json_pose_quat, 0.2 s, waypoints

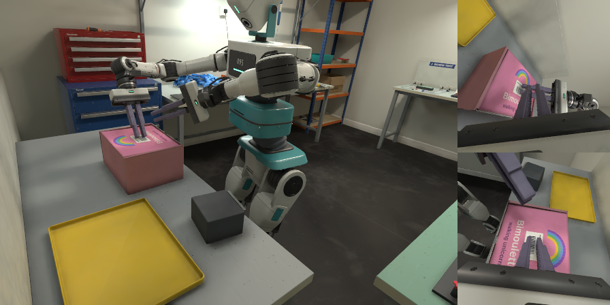R 519 -27 151, -10 56 -82, 97 22 3, 14. L 470 33 233, 80 -45 -41, 31 -27 91, 12. Base. Camera 649 922 519, -42 -81 -42, -90 43 6
{"right": {"position": [0.519, -0.027, 0.151], "rotation": [0.223, -0.591, -0.749, -0.198], "gripper": 0.014}, "left": {"position": [0.470, 0.033, 0.233], "rotation": [0.458, 0.740, 0.394, 0.295], "gripper": 0.012}, "base": [0.000, 0.000, 0.000]}

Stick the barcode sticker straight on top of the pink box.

{"right": {"position": [0.520, -0.026, 0.146], "rotation": [0.223, -0.596, -0.745, -0.200]}, "left": {"position": [0.474, 0.040, 0.250], "rotation": [0.457, 0.740, 0.395, 0.295]}, "base": [-0.001, 0.000, 0.000]}
